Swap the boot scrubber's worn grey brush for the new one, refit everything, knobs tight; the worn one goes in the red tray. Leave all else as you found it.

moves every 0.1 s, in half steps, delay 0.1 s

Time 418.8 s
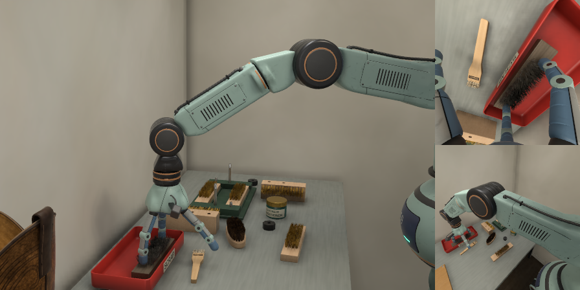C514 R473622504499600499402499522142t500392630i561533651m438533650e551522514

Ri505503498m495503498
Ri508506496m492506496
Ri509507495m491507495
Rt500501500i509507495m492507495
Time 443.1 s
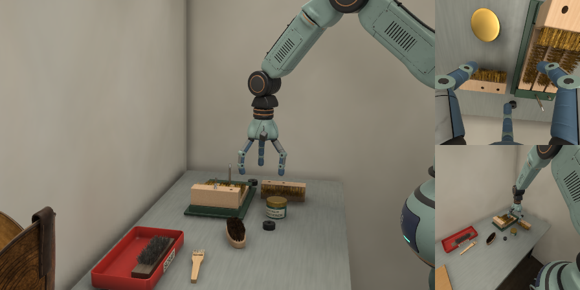C514 R535605604500600500422500563112t500436647i555532647m445532647e583482565

R561514539500600500500
R558520538500596498500
R553526535500592498500
R539532526500580500500
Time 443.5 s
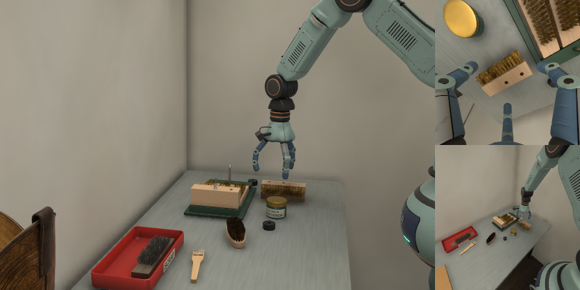C514 R548609613500600499485501599112t500436647i555532647m445532647e588481571

R522532513502558500500
R509520504502532500500
R502506501
hold
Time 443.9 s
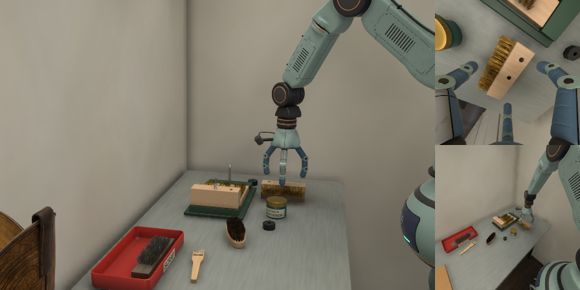C514 R552614615499600500521500598112t500436647i555532647m445532647e589484575

hold
R500518500
R500536500
R498544500
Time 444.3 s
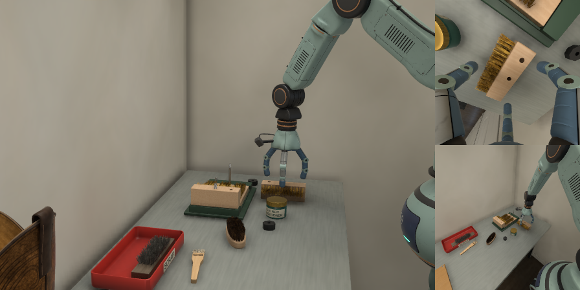C514 R552617615500600500521500598112t500436647i555532647m445532647e588485575

R498538500
R500522498
R502508500500500500500
R502500500
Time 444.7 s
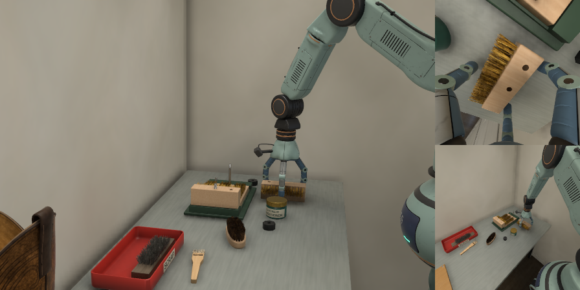C514 R552623616500600500521500598112t500436647i555532647m445532647e586490578

R500500500
Rt500510500i493496500m506496500
Rt500516501i489494501m511493501
Rt500508503i494496502m506496502
Rt500505503i496498502m504498502
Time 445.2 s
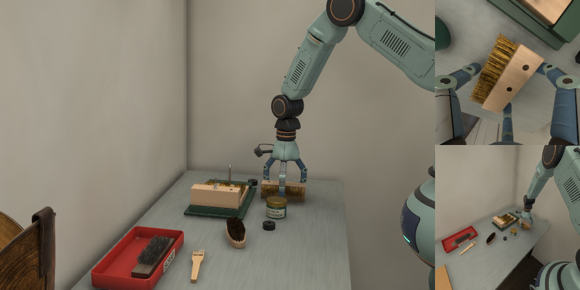C514 R552623616500600500521500598098t500444647i550529647m450529647e586490578

Rt500504503i496497502m504497502
Rt500506502i496497502m504497502
Rt500508502i497496502m504496502
Rt500511501i497495502m503496502
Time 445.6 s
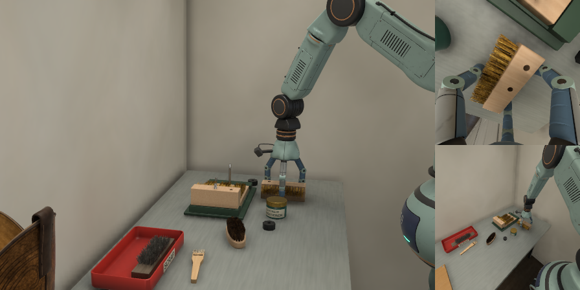C514 R552623616500600500521500598092t500447651i547528650m453528650e586490578

Rt500511501i497493502m504494502
Ri496492501m504492501
hold
hold
R500482500
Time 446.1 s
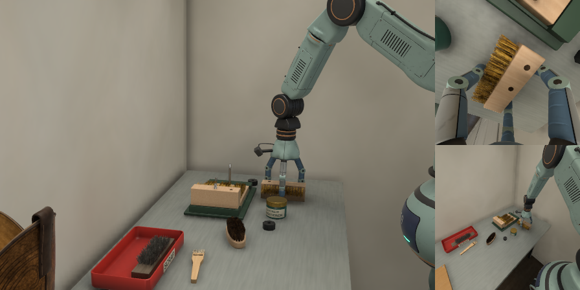C514 R552623616499600500521500598091t500449652i547528651m454529652e586490578

R496458501
R485432506
R471414509
R451412518
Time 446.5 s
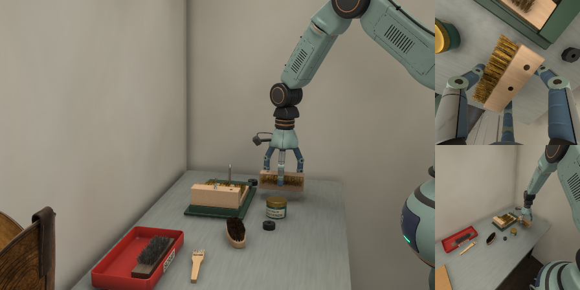C514 R550612616499600500521500598091t500448652i546528652m454528652e588485575

R432426524
R413444531
R405460535500502500500
R402476536
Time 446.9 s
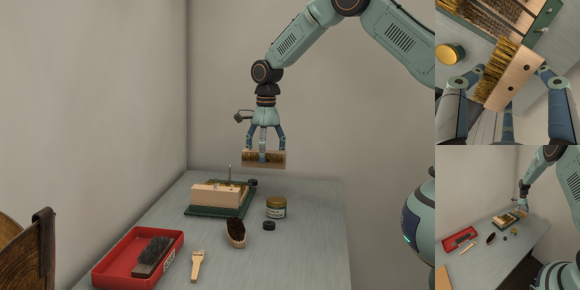C514 R534597621500600500521500598091t500448652i546528652m454528652e587484572

R401486534
R414496529
R432502524
R459510516
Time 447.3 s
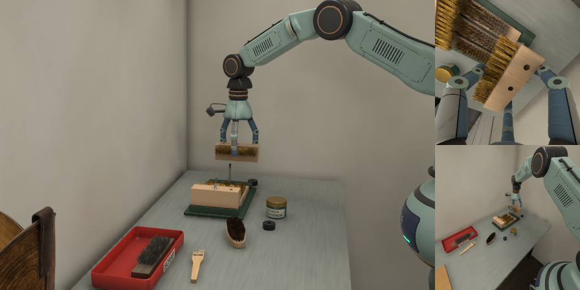C514 R513595628500600500522500598091t500448652i546528652m454528652e575502577

R483514506
R496510501
hold
hold
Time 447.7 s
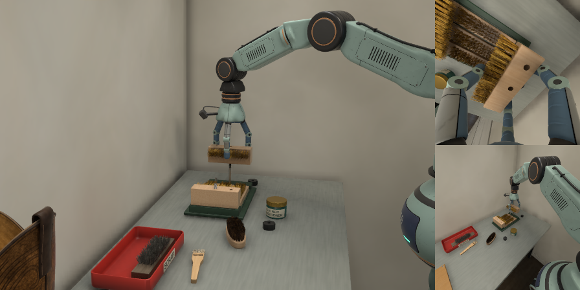C514 R511597629500600500522500598091t500448652i546528652m454528652e574506577

hold
R500500502
hold
R498502500
R498506500
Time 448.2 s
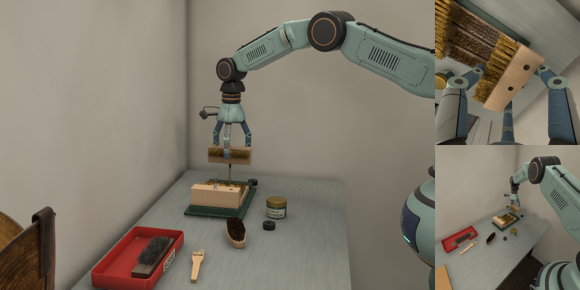C514 R510597629500600500522500598091t500448652i546528652m454528652e574506577

R500508500
R500508500
R500508500
R500510500
